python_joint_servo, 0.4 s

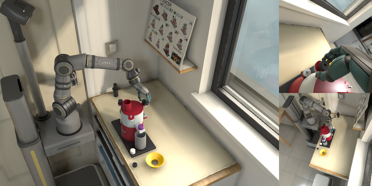R joints 56 2 42 103 -36 57 67, 448 -183 234, -1 1 -100, 39 -92 -1, 31, tips 13 18 104, 18 62 105, 4 61 105. Torso joints 495. Base. Camera -64 -1180 1177, 34 70 -62, 90 -44 0
arm.servo_j([0.981, 0.034, 0.730, 1.795, -0.627, 1.002, 1.172])
arm.gripper.move(0.031)
arm.move_thumb(0.013, 0.018, 0.104)
arm.move_index(0.018, 0.062, 0.105)
arm.move_middle(0.004, 0.061, 0.105)
torso.move(0.495)
base.move(0.000, 0.000, 0.000)

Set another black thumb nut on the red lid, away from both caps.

arm.servo_j([0.981, -0.065, 0.442, 1.880, 0.245, 0.704, -0.355])
arm.gripper.move(0.030)
arm.move_index(0.018, 0.060, 0.105)
